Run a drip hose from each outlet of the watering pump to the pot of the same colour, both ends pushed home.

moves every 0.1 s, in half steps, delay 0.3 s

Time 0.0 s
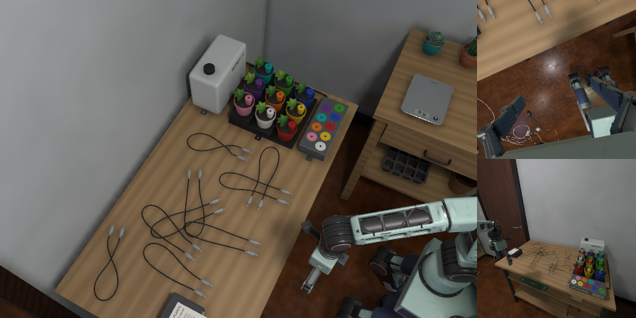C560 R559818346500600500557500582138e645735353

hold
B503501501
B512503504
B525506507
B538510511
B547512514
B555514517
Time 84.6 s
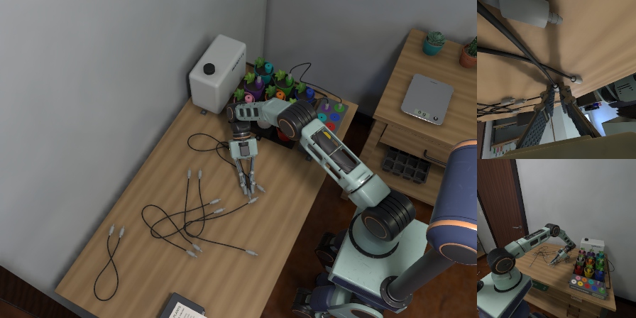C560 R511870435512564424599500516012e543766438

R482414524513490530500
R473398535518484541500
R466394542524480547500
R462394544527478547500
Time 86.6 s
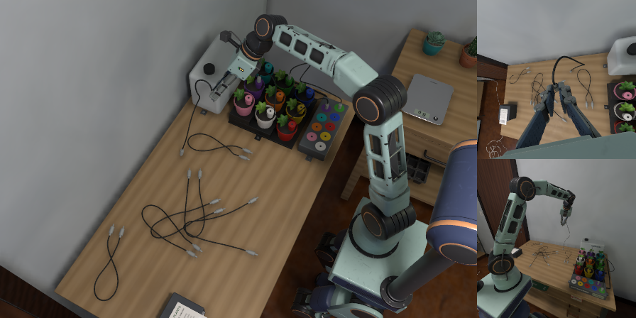C560 R485767467445583493518520596012e580702407

R494466506512494507500
hold
R498500501
hold
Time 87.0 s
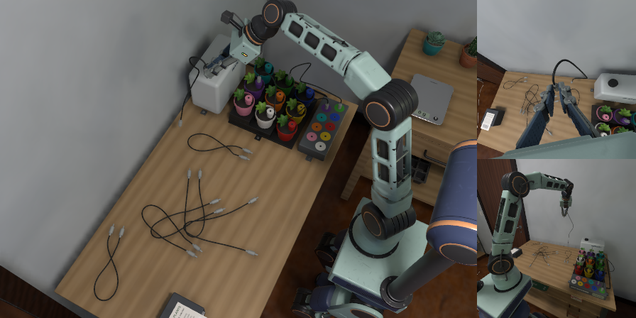C560 R482748470436577504508501600012e584699401

hold
hold
hold
hold
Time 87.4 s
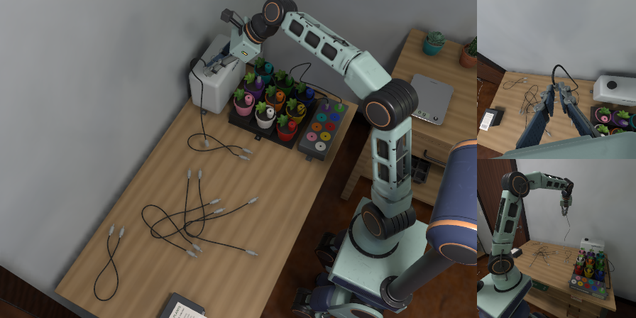C560 R482748471436577504507501600012e584699401

hold
hold
hold
hold
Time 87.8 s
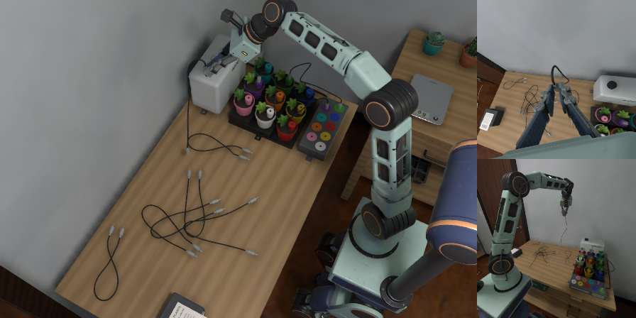C560 R482748471436577504507501600012e584699401

hold
hold
hold
hold
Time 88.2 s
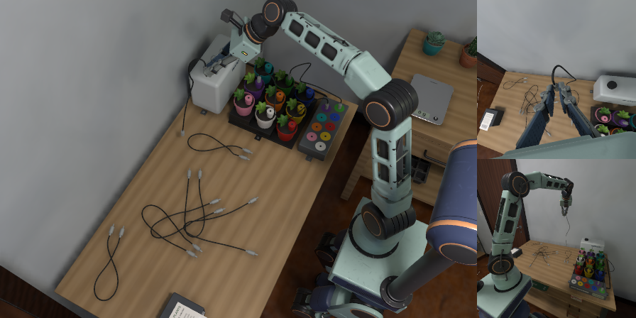C560 R482748471436577504507501600012e584699401

hold
hold
hold
hold
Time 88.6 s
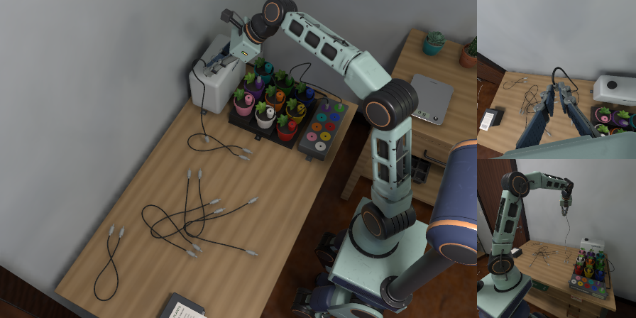C560 R482748471436577504507501600012e584699401

hold
hold
hold
hold
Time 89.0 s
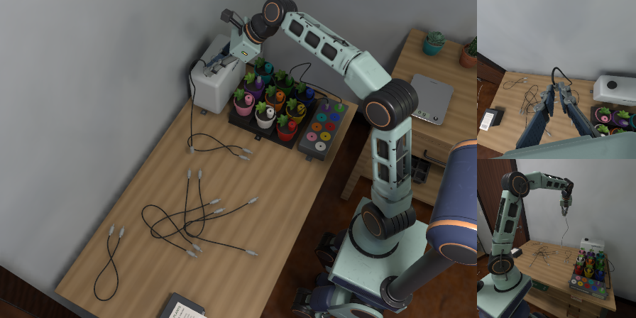C560 R482748471436577504507501600012e584699401

hold
hold
hold
hold
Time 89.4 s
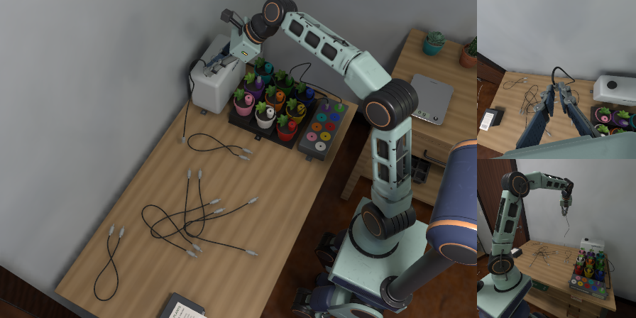C560 R482748471436577504507501600012e584699401

hold
hold
hold
hold
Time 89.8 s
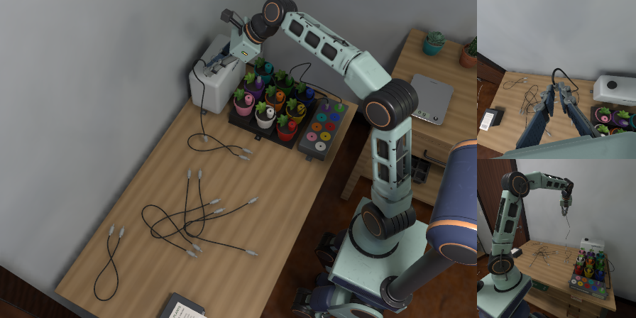C560 R482748471436577504507501600012e584699401

hold
hold
hold
hold
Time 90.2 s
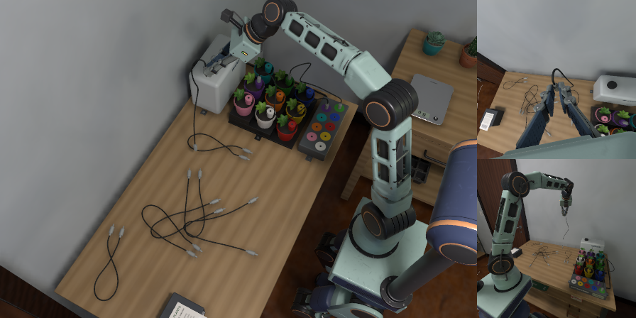C560 R482748471436577504507501600012e584699401

hold
hold
hold
hold
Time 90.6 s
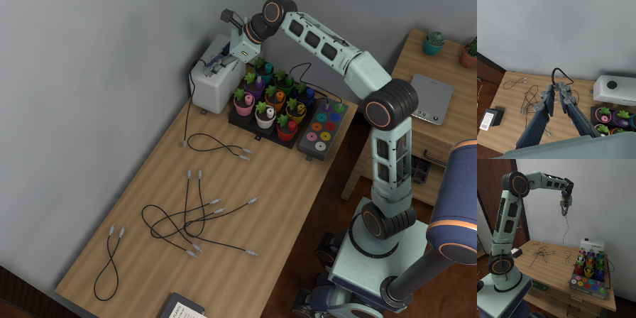C560 R482748471436577504507501600012e584699401

hold
hold
hold
hold
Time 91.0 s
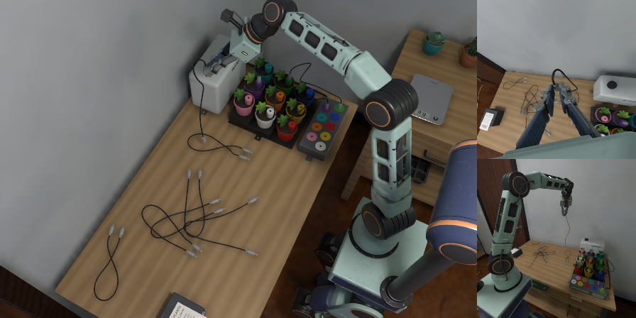C560 R482748471436577504507501600012e584699401

hold
hold
hold
hold
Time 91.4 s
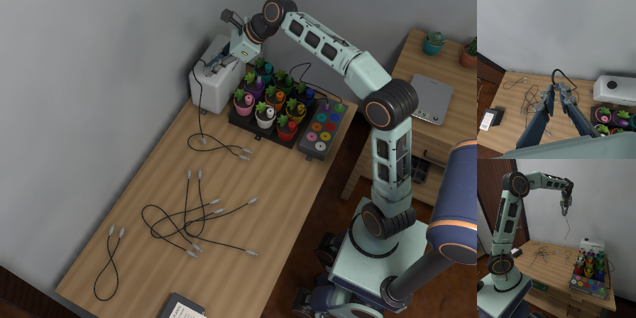C560 R482748471436577504507501600012e584699401

hold
hold
hold
hold
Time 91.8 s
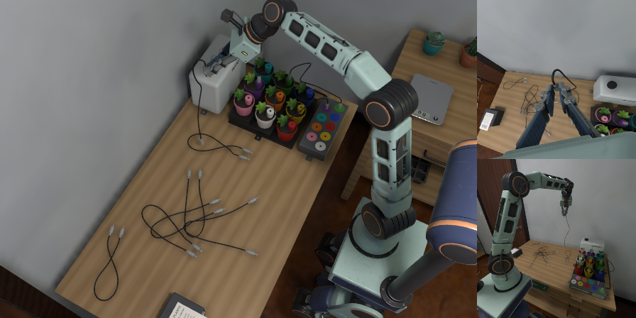C560 R482748471436577504507501600012e584699401

hold
hold
hold
hold
